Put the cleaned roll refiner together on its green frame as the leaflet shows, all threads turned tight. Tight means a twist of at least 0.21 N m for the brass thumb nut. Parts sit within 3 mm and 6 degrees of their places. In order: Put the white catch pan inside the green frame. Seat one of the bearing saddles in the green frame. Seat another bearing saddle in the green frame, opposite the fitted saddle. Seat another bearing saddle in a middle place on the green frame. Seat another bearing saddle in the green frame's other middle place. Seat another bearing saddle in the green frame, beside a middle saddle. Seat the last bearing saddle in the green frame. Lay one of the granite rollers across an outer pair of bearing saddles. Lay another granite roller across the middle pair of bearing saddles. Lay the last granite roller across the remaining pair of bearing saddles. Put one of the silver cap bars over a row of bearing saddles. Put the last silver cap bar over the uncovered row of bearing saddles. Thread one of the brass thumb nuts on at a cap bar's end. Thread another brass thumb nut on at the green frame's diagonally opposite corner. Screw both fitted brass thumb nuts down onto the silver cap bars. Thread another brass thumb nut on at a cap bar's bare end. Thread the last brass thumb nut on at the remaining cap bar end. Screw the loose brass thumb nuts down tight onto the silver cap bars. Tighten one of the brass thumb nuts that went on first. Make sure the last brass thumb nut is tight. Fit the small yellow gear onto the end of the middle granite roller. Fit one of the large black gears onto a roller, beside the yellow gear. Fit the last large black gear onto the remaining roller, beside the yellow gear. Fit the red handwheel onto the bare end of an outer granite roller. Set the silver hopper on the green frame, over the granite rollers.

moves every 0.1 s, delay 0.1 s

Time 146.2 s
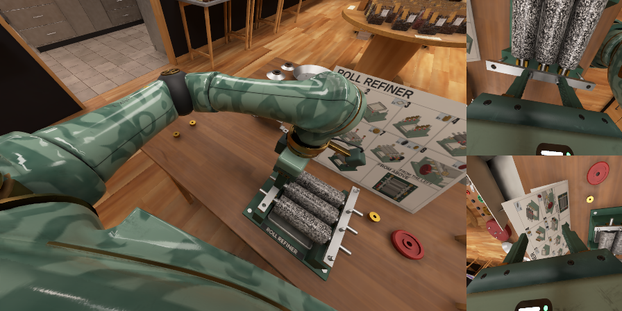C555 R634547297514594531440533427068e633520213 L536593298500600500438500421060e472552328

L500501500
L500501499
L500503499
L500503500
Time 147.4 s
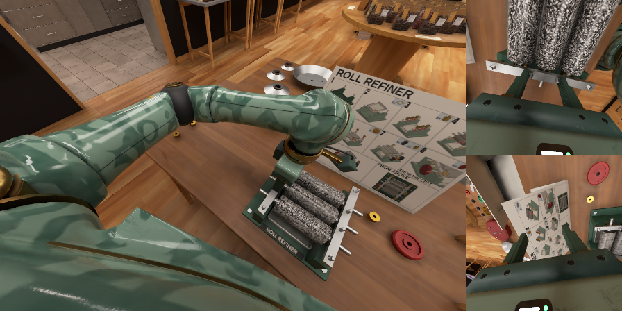C555 R634547297514594531440533427068e633520213 L537600299500600500438500421060e472558326

hold
hold
L500501499500500500510
L500501499500500500509
hold
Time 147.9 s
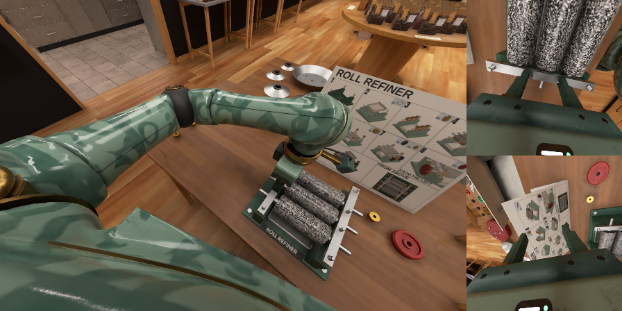C555 R634547297514594531440533427068e633520213 L537601299500600500438500421067e472560326

hold
L499497500
L499493500
L500488499
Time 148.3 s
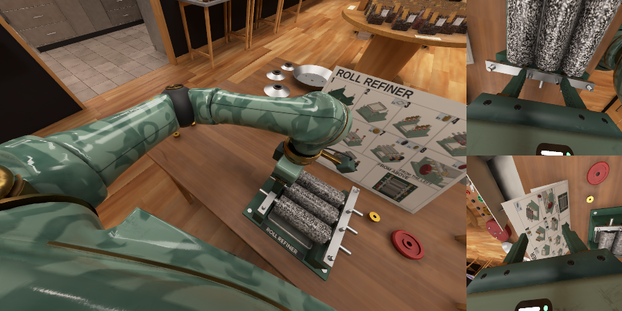C555 R634547297514594531440533427068e633520213 L537600299500600500438500421069e472559326

L500485499
L500483499
L499481500
L499484500
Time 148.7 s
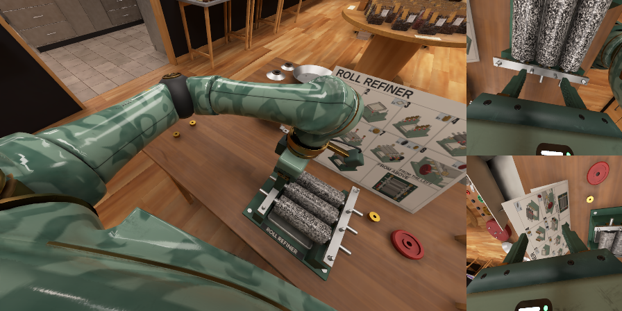C555 R634547297514594531440533427068e633520213 L537593299500600500438500421069e472554327

hold
hold
hold
B501503500
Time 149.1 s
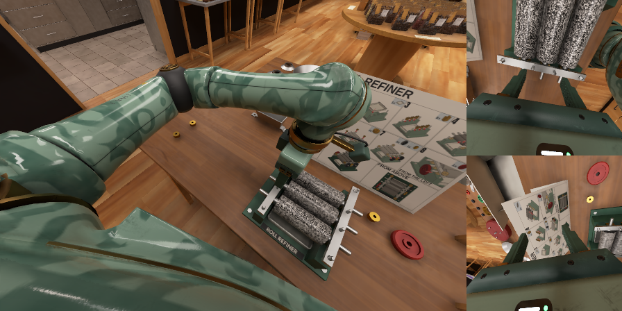C555 R634547297514594531440533427068e633520213 L537591299500600500438500421069e473550328

B503510500
B505521500
B508532500
B511541501
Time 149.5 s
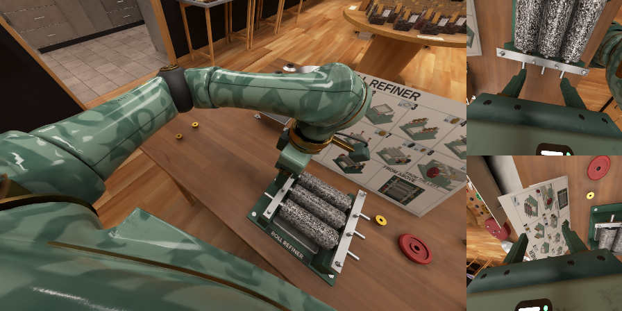C555 R634547298514594531440533427068e634520212 L536591299500600500438500421069e473550327

B513549501
B514555501
L499499500 B516560500
B517563500
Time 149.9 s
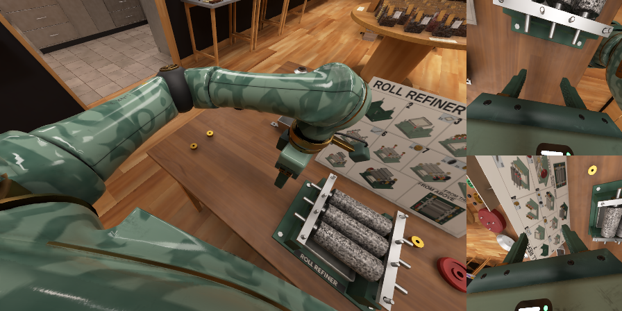C555 R634547297514594531440533427068e636520211 L537591299500600500438500421069e475550326

B516563501
B516561501
B515558501
B514552500
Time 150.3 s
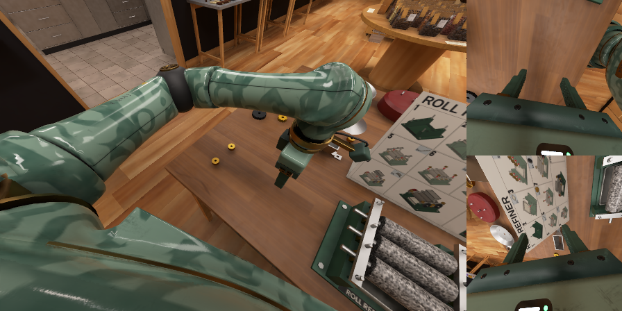C555 R634547297514594531440533427068e636520211 L537590299500600500438500421069e476550326

B512545500
B509537501
B506527501
B504515500
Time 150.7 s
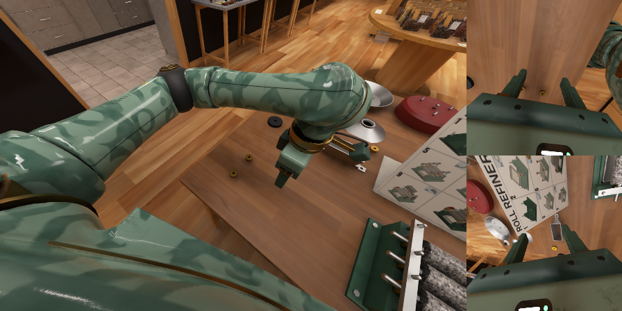C555 R634547297514594531440533427068e635520211 L537590299500600500438500421069e474550327

hold
hold
hold
hold
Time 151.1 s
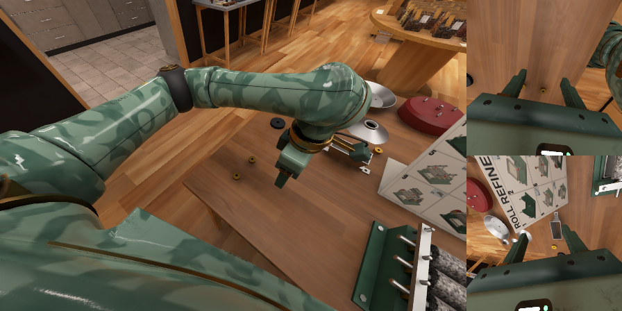C555 R634547297514594531440533427068e633520213 L537590299500600500438500421069e472550328

hold
hold
hold
hold
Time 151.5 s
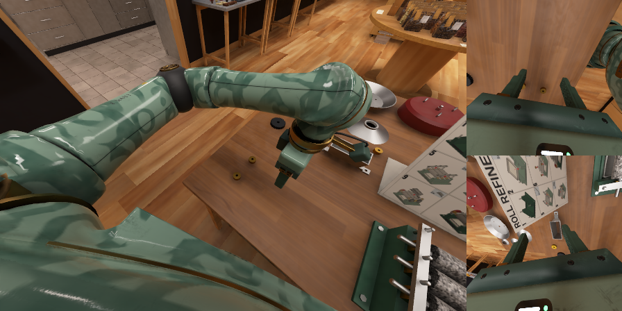C555 R634547297514594531440533427068e633520213 L537590299500600500438500421069e473550328

hold
L491505504500495500500
L483512509500490500500
L475517513500484500500
L469521515500477500500
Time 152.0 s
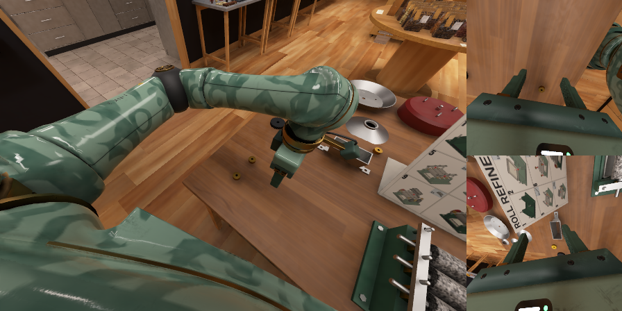C555 R634547297514594531440533427068e633520213 L533593301500600500444500417069e468551329

L466523517500472500500e458515504
L464524518500470499500
L465524518500472500500
L468522516499475500500
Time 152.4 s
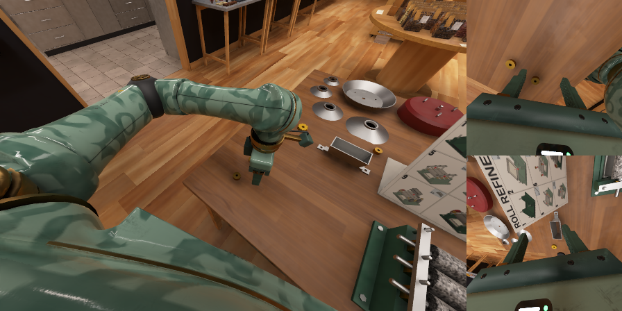C555 R634547297514594531440533427068e633520213 L519603308500600500481500402069e451557331

L475517513500482500500
L482511509500489500500
L490507505500494500500
L495503502500497500500
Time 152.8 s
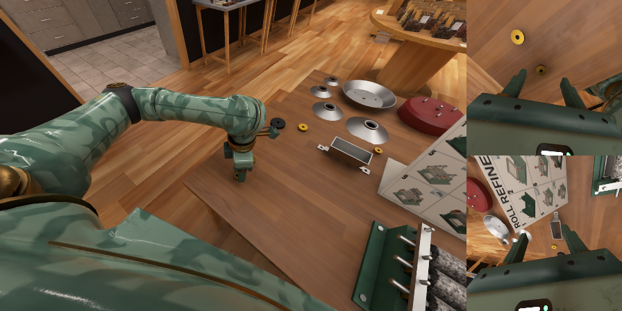C555 R634547297514594531440533427068e634521213 L507611314500600500510500400069e437561329

L498501501
hold
hold
hold
hold
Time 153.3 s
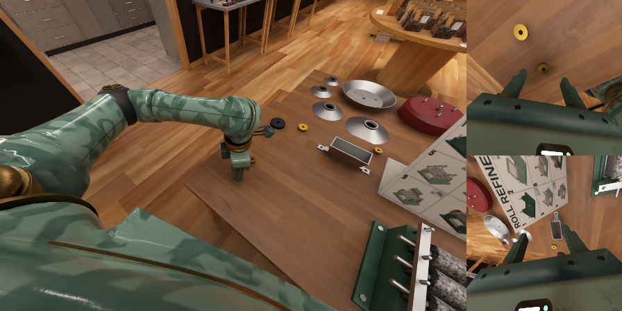C555 R634547297514594531440533427068e633520213 L506612315500600500512500401069e435561329

L499508500500500501477
L499518500
L500523500e499520493
L500524500
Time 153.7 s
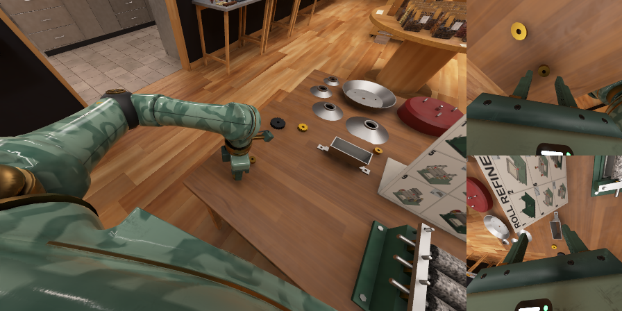C555 R634547297514594531440533427068e633520213 L506618315499600500512500401046e435564328

L500521500
L500515500
L500508500
hold
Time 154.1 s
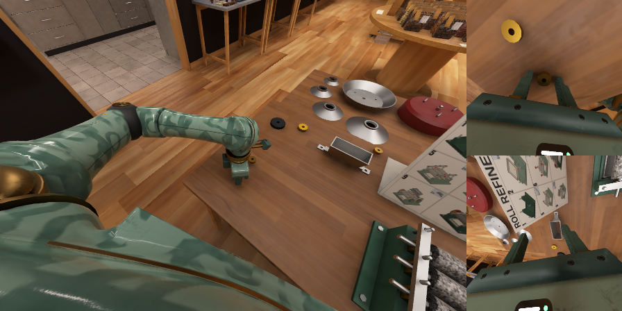C555 R634547297514594531440533427068e633520213 L506626315499600500512500401046e435571325

hold
L499499499
L499499499500500500460
L500500500500500500460
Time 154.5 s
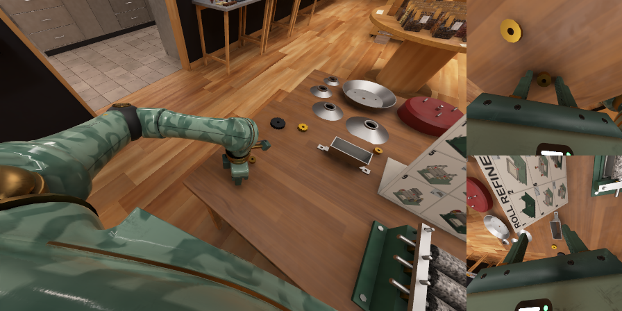C555 R634547297514594531440533427068e633520213 L506626315499600500512500401031e435571325

L500500500500500500469
hold
L500499500
L500493500
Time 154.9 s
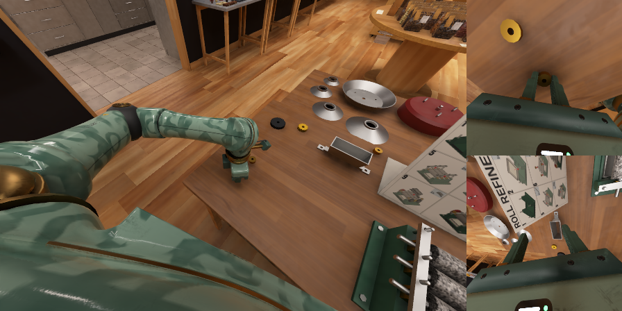C555 R634547297514594531440533427068e633520213 L506626315499600500512500401026e435571325

L499486500
L499480499
L499479499
L500486499
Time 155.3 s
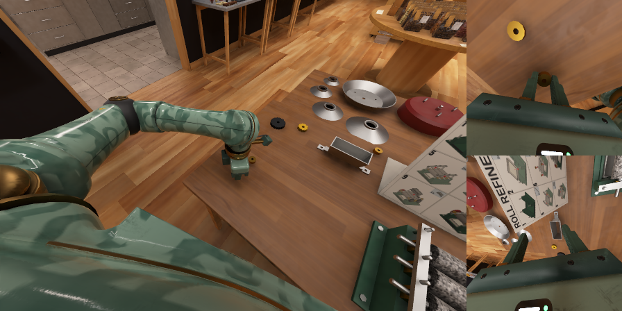C555 R634547297514594531440533427068e633520213 L506619315500600500512500401026e435567327

L500495500
hold
hold
R488506503499495500500 L495491506501500499500
R476513507499488501500 L489483513502500499500
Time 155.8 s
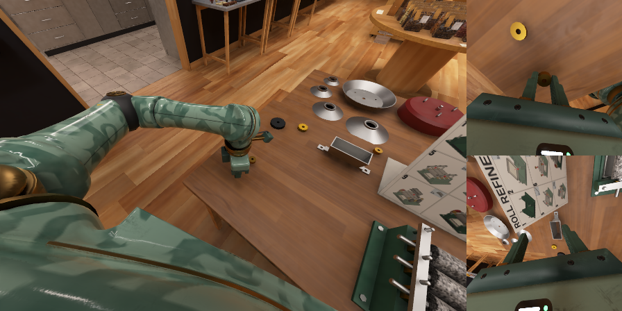C555 R634547297514594531440533427068e633520213 L506617315499600500512500401026e435565328

R464518511498482501500 L483476520502500499500
R456522512497476501500 L479470525503500499500
R452525513497471501500 L477466527504500499500e474480498
R451526513497468501500 L477465528505500498500
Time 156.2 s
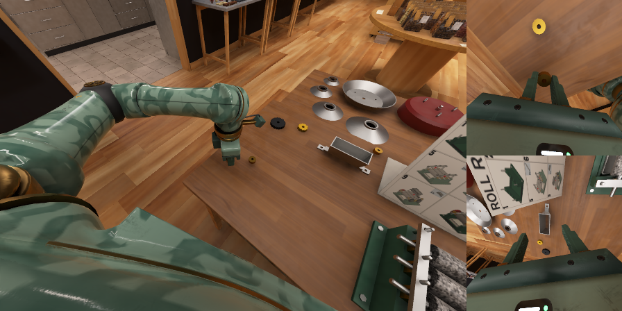C555 R620555302505595530461530413068e633522218 L499607324502600503512503401026e427557328

R451526513496466500500 L477465529505500498500
R451526513496464499500 L477465529505500498500
R452526512496462499500 L477465530506500498500
R452526512496461499500 L477465529506500498500
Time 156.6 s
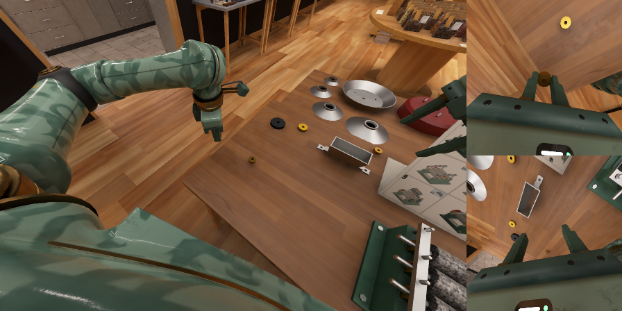C555 R598567308492597523509524403068e631525230 L489592336505599511512510401026e415549326

R453526512497460498500 L477465529506500498500
R453526512498460497500 L477465530506499498500
R454525512498459496500e475500540 L477465529506499498500
R454525512498459496500 L477464529506500498500
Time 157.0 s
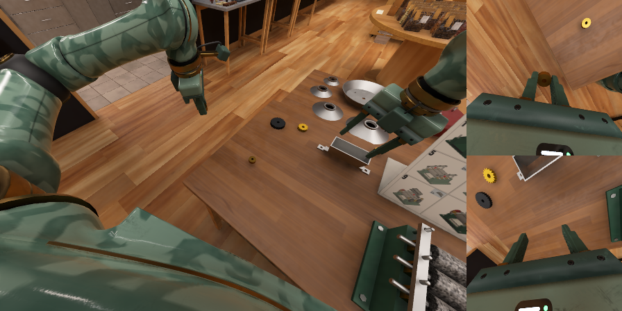C555 R577579314485598510564517425068e624527247 L479576349508598519513518403026e407542322

R455525513499460496500 L476464529505500498500
R455525513500461496500 L477465528505500498500
R455526513501462496500 L478466528505500498500
R455526514502463496500 L479468526504500498500
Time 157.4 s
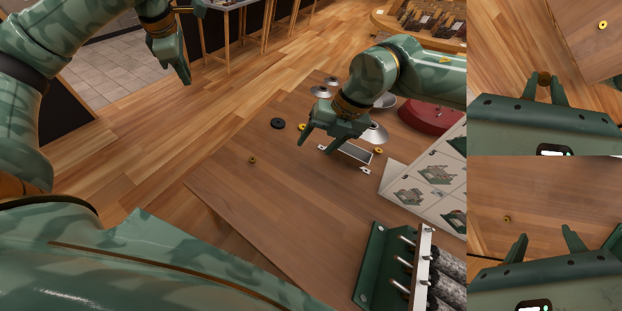C555 R557590320490599499597510476068e609528265 L468560362512596526514525404026e402537319

R455525515502465497500 L484474520503500499500
R456525515503467497500 L489481514503500500500
R457525514503471497500 L494489508
R458523513503475498500 L497494503
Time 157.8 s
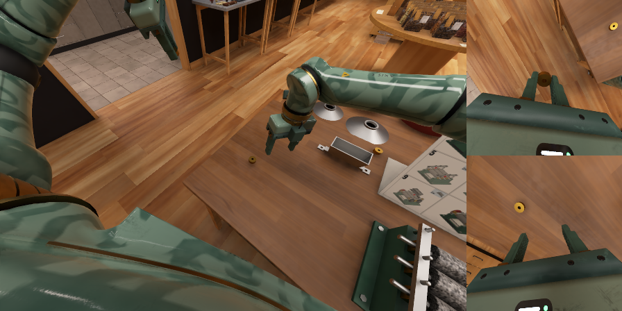C555 R537602326497600497595504530068e590533278 L461549372514594531514529405026e402534319

R467518511503481499500
R477513508502487500500
R487507505501493500500 L500499499
R494503503501497500500
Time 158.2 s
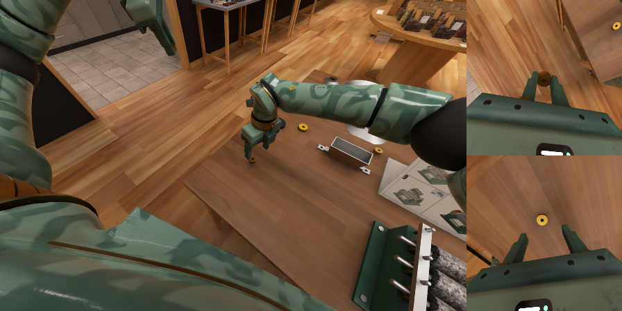C555 R523610331500600499582501557068e574538283 L460548373514594531514529405026e403533319

R498501501 L500499499500500499500
hold
hold
R500499500
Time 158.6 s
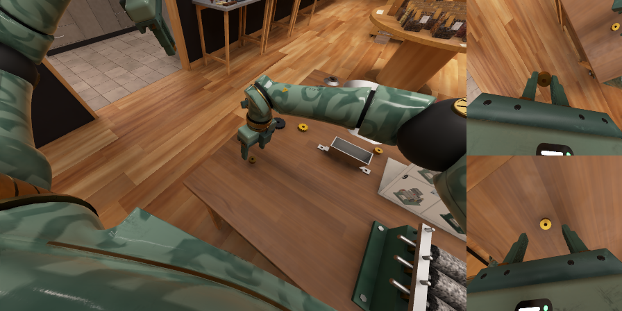C555 R521611332500600500580500560068e571538284 L460548373514594531514529405026e402533319

hold
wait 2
R501508500501500500477
R502517500
R502523500
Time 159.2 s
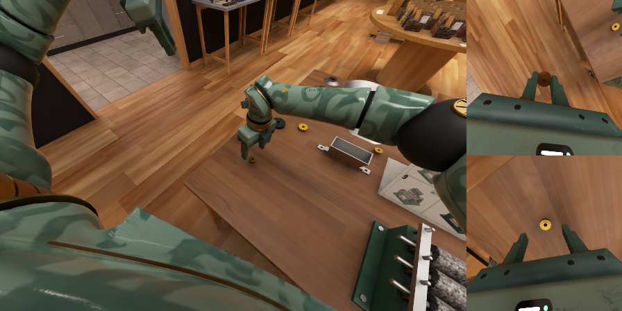C555 R521613332500600500580500560064e572539284 L460548373514594531514529405026e402533319

R501524500
R500520500
R500515500
R500508499
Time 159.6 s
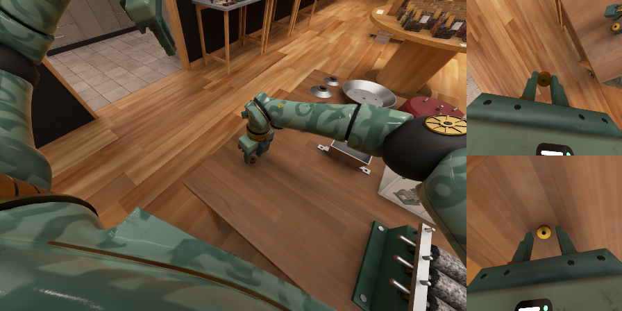C555 R521622332500600500580500560045e570546283 L460548373514594531514529405026e402533319

hold
hold
hold
R500499500500500499460
R500499500500500499460
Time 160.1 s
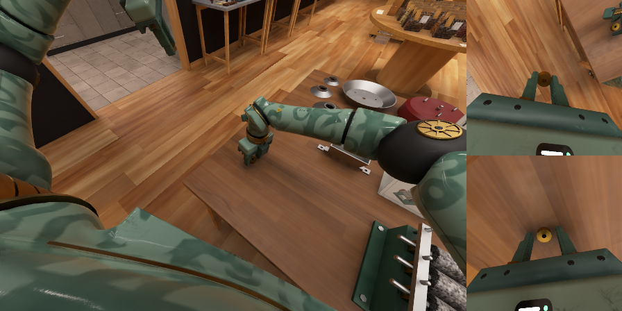C555 R521625332500600501580500560045e570547283 L460548373514594531514529405026e402533319

R500500499500500500460
R500500499500500500490
R500496499500500500490
R500490499500500500490
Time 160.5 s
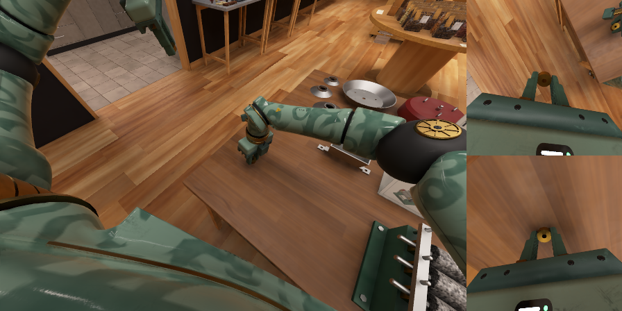C555 R521625332500600501580499560025e570547283 L460548373514594531514529405026e402533319

R500483500
R500478500
R499481499
R500490499
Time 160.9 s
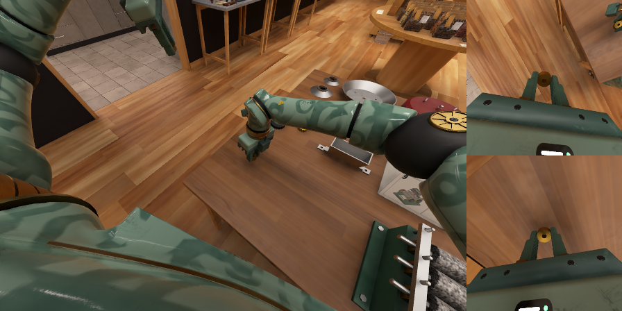C555 R521618332500600501580499560025e571543284 L460548373514594531514529405026e402533319

hold
hold
hold
hold
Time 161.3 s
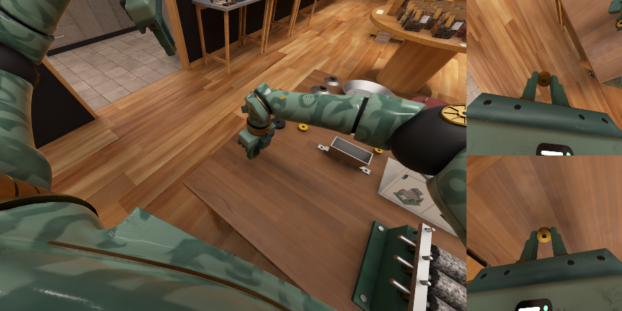C555 R521616332500600500580499560025e571541284 L460548373514594531514529405026e402533319

R500491500
R500481500
R500472499
R500466499
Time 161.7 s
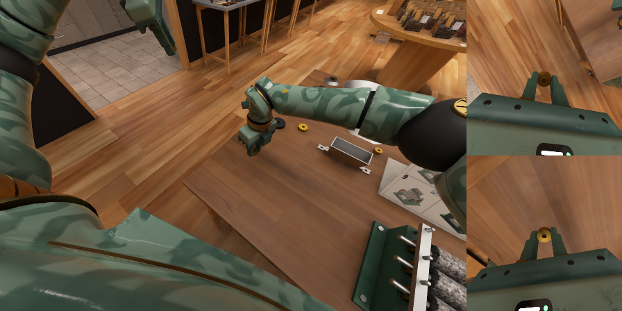C555 R521610332500600501580499560025e572539283 L460548373514594531514529405026e402533319

R500464500
R500465500
R500470499
R500477499
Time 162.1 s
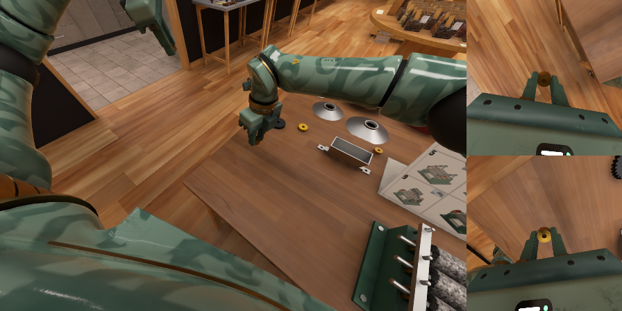C555 R521595332500600501580499560025e573529283 L460548373514594531514529405026e402533319

R500488499
R500496500
hold
hold
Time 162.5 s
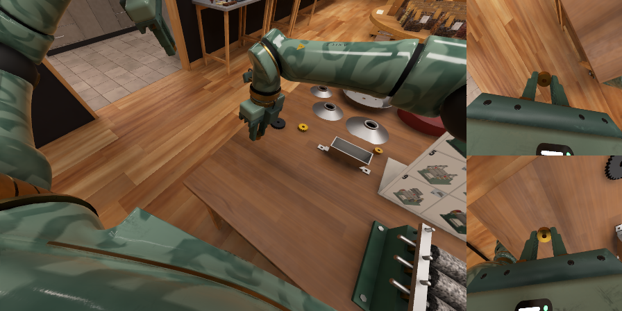C555 R521591332500600500580499560025e573525282 L460548373514594531514529405026e402533319

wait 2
B500500498
B501499490
R500499499 B502498479
B503497468
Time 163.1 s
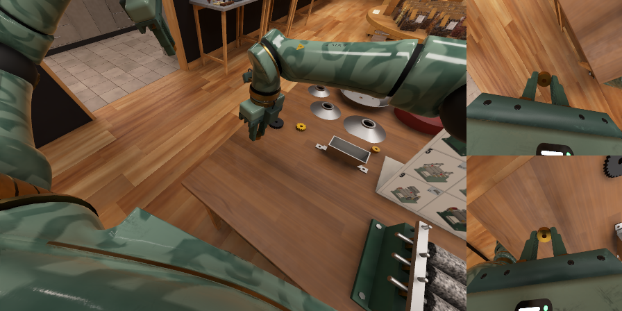C555 R521591332501600501580499560025e573525282 L460548373515594531514529405026e403534319

B504496458
B504495449
B505495441
B506494434
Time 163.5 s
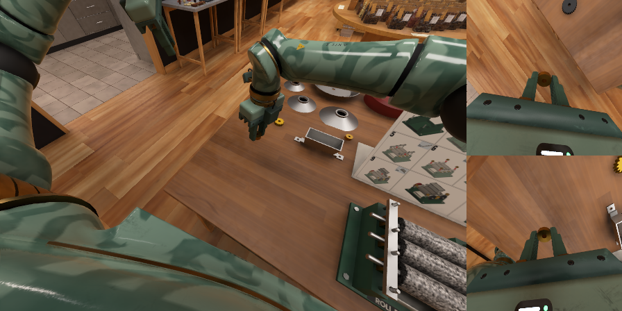C555 R521591332500600501580499560025e573525282 L460548373514594531514529405026e402533319

B506493429
B506493425
B506493423
B506492422
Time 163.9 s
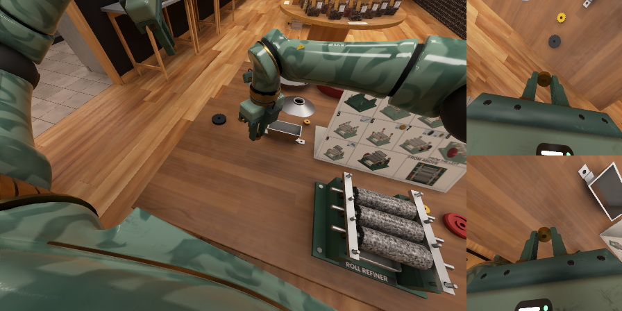C555 R521591332500600500580499560025e570525284 L460548373514594531514529405026e399533316

B507492423
B507493426
B506494430
B505494436
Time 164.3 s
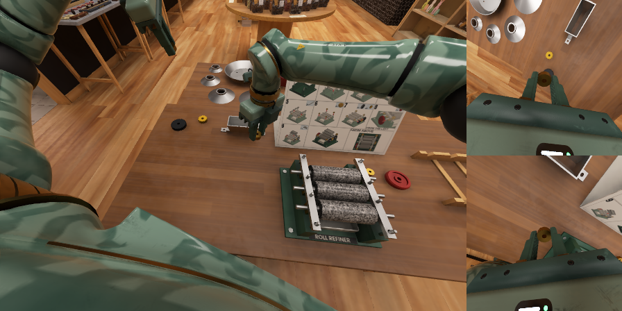C555 R521591332500600500580500560025e570525284 L460548373514594531514529405026e399533316

B505495443
B504495451
B503496460
B503497470
